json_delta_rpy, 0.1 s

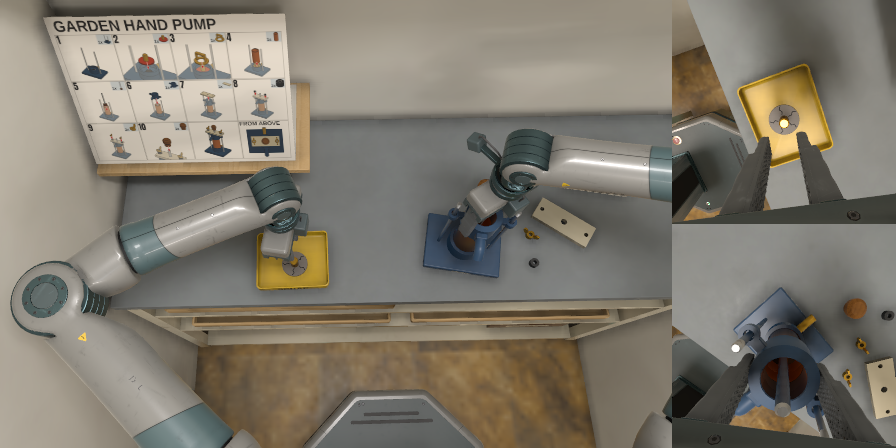R 563 -130 975, 0 0 -100, 50 -86 0, 71. L 529 253 937, 0 0 -100, 98 -18 0, 32. Base. Camera 208 165 1916, 35 -1 -94, -2 -100 0

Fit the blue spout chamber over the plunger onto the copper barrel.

{"right": {"grip": 0.47}}
